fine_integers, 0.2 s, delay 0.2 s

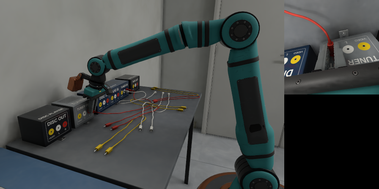R 803 0 857, 26 -4 -97, 14 99 0, 12. Camera 360 769 1198, 24 -93 -29, -97 -25 1
80311,47,85700,1962,28714,-256,1178

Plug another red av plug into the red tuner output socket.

80182,-6,85691,1947,28626,-338,2975
